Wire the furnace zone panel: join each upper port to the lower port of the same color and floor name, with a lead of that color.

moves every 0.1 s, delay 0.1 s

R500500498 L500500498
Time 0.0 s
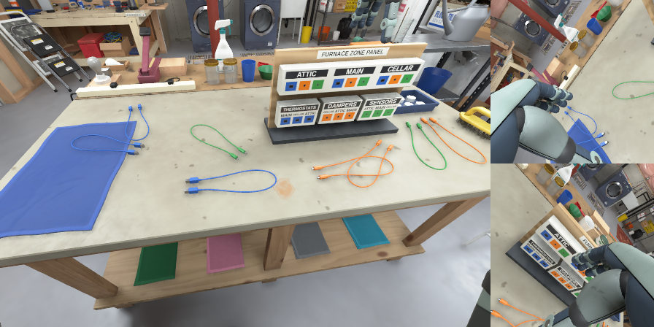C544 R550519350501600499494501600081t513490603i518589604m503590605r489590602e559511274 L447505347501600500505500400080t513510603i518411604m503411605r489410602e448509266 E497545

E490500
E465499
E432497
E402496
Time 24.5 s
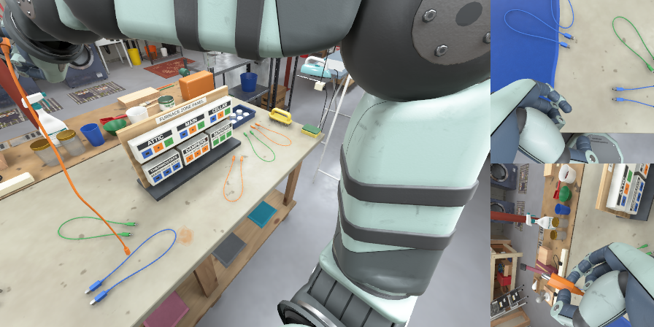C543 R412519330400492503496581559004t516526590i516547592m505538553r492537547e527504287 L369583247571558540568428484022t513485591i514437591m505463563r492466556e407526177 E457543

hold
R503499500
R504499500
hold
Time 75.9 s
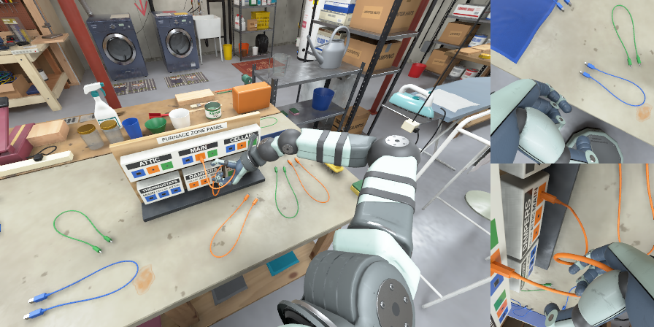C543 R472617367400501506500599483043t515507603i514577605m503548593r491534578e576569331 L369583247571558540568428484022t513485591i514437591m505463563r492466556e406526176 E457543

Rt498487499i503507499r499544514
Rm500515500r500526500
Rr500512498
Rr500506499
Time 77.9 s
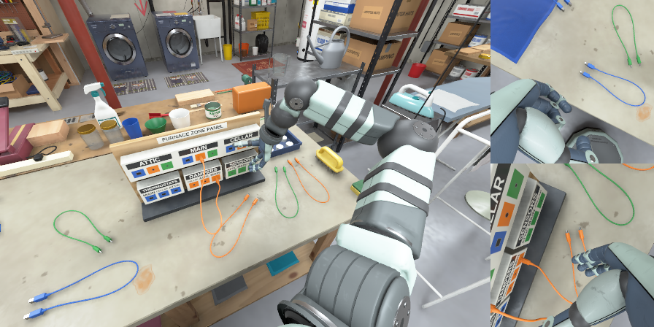C543 R497603372414550512551586507081t512490603i518589604m503589605r489590602e576559329 L369583247571558540568428484022t513485591i514437591m505463563r492466556e406526177 E457543

hold
hold
hold
hold
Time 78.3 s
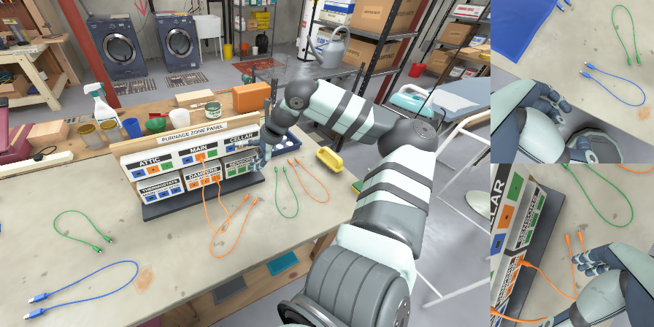C543 R497603372415550513551585507081t512490603i518589604m503589605r489590602e576558329 L369583247571558540568428484022t513485591i514437591m505463563r492466556e406526176 E457543

hold
hold
hold
hold
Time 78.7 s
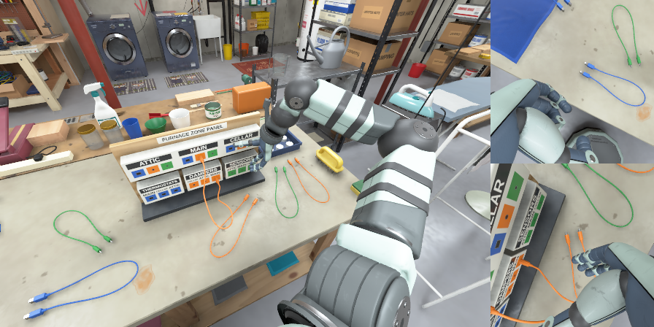C543 R497603372415550513551585507081t512490603i518589604m503589605r489590602e576558329 L369583247571558540568428484022t513485591i514437591m505463563r492466556e406526177 E457543

hold
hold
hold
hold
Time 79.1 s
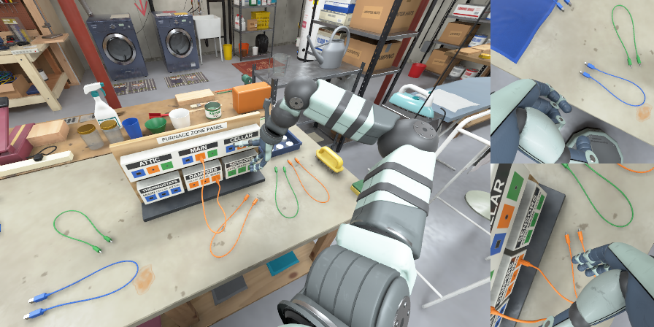C543 R497603372415550513551585507081t512490603i518589604m503589605r489590602e576558329 L369583247571558540568428484022t513485591i514437591m505463563r492466556e406526177 E457543

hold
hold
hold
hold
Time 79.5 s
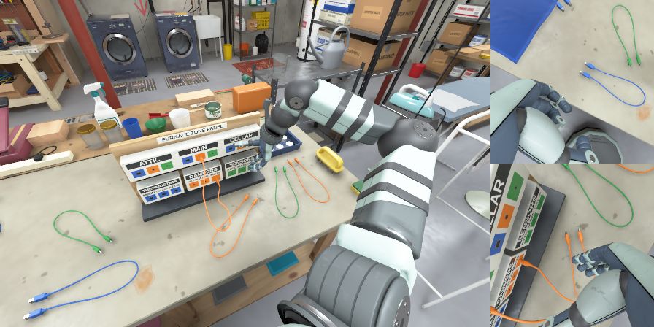C543 R497603372415550513551585507081t512490603i518589604m503589605r489590602e576558329 L369583247571558540568428484022t513485591i514437591m505463563r492466556e406526177 E457543

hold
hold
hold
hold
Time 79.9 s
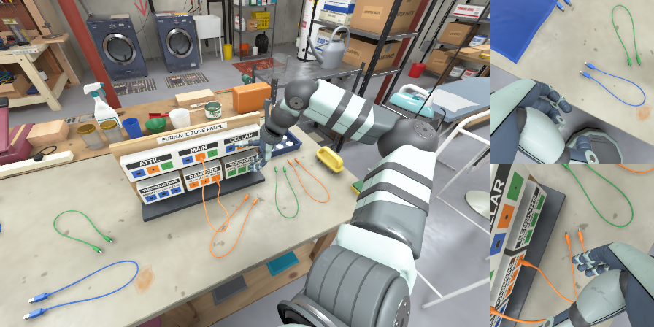C543 R497603372415550513551585507081t512490603i518589604m503589605r489590602e576558329 L369583247571558540568428484022t513485591i514437591m505463563r492466556e406526177 E457543

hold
Rm500499500
Ri498500500m500483499r500491501
Ri496500500m501463488r500464495
Ri496500500m502454469r502446472
Ri497500500m502466464r502457456
